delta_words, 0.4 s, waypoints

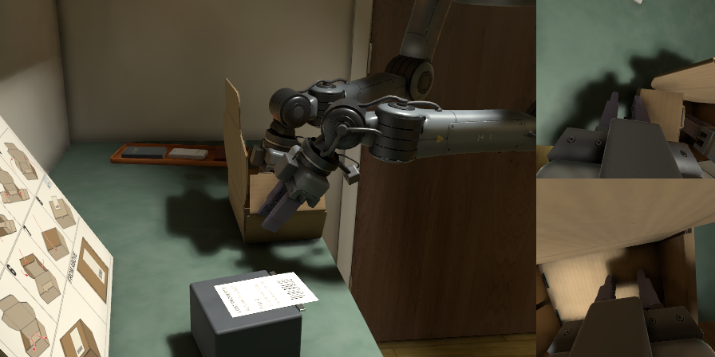R -5 424 1063, -26 96 -5, -19 0 98, 40. L 12 368 853, -54 83 13, -19 -27 95, 26. Base. Camera 1242, 1 33 94, 100 -2 0

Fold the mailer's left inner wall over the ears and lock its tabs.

R right 5 down 11 away 1 tipright 1 close 1 L up 17 away 24 tipaway 5 ccw 2 tipleft 8 open 18 B500500500
